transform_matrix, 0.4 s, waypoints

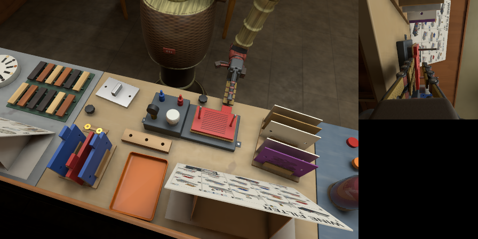R 429 318 62, 100 -3 -6, 6 0 100, 19. Base. Camera 983 227 785, -49 -10 -87, -23 97 2
matrix: 0.032 0.062 0.998 0.429 0.999 -0.004 -0.031 0.318 0.002 0.998 -0.062 0.062; gripper: 0.019
base: 0.000 0.000 0.000

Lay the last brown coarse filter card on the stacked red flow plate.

matrix: -0.009 0.484 0.875 0.416 0.992 -0.107 0.070 0.350 0.128 0.868 -0.479 0.113
